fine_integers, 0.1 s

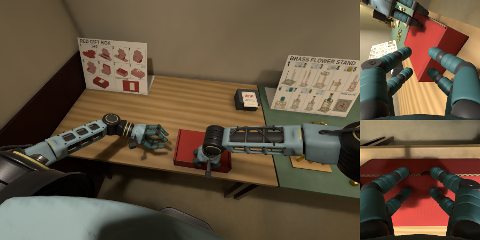R 378 5 845, 7 1 -100, -20 98 0, 29, tips 19 -23 131, 19 22 131, -19 22 131, -19 -22 131. L 388 200 890, 19 -92 -34, -41 24 -88, 23, tips 19 19 131, 19 -20 131, -19 -19 131, -19 20 131. Base. Head 20 54. Camera 121 27 1474, 55 20 -81, 34 -94 0
37783,496,84544,-3050,30576,93,2909,1904,-2301,13104,1857,2228,13103,-1857,2249,13073,-1857,-2220,13087,38843,19967,89003,6967,-24009,17482,2272,1859,1919,13102,1857,-1973,13093,-1857,-1925,13077,-1857,1953,13090,0,0,0,3492,9492

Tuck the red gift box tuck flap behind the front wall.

37845,366,85497,-3042,30591,116,2897,1909,-2301,13104,1857,2128,13103,-1857,2214,13041,-1857,-2297,13103,38857,19976,88986,6941,-24011,17458,2278,1858,1905,13054,1857,-1989,13067,-1857,-1937,13072,-1857,1918,13104,3,-4,-1,3489,9492
